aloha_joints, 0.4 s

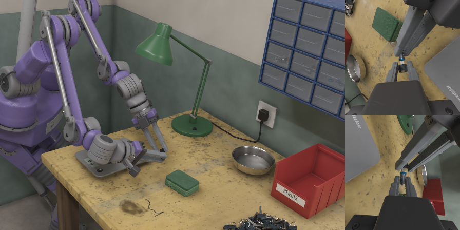R joints 40 37 140 74 79 -161, 486 -362 53, 70 60 -39, 53 -5 85, 12. L joints -49 40 112 -28 55 -33, 481 -328 63, 53 -18 -83, -84 -5 -53, 20. Torso joints 233. Camera 579 -1574 824, -5 89 -45, 99 10 9
[-0.853, 0.690, 1.952, -0.489, 0.958, -0.581, 0.25, 0.701, 0.646, 2.451, 1.293, 1.380, -2.811, 0.15, 0.233]

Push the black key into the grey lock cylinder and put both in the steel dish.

[-0.861, 0.715, 1.940, -0.491, 0.956, -0.574, 0.13, 0.699, 0.646, 2.451, 1.294, 1.383, -2.811, 0.00, 0.233]
